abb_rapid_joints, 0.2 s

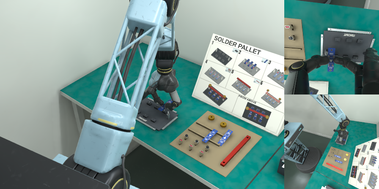R joints 0 43 16 104 -16 36 -54, 704 155 69, -1 3 -100, 19 98 3, 10, tips 0 -18 158, 30 111 168, 0 15 160, -30 111 167. Torso joints 497. Camera -319 -404 1022, 67 43 -61, 50 -86 -6
MoveAbsJ [-0.5,42.7,16.3,103.6,-15.8,35.9,-53.6], vmax, fine, tool0;
g_MoveTo 9.7;
Set_thumb [0.0,-18.1,157.5];
Set_index [30.3,111.1,168.1];
Set_middle [0.0,15.0,160.0];
Set_ring [-30.3,110.6,167.4];
Set_torso [496.8];

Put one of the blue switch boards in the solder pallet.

MoveAbsJ [-7.2,44.3,15.2,100.2,-15.6,37.1,-47.2], vmax, fine, tool0;
g_MoveTo 0.0;
Set_thumb [0.0,-16.5,156.9];
Set_index [30.3,116.7,163.4];
Set_middle [0.0,11.7,158.7];
Set_ring [-30.3,110.2,167.6];
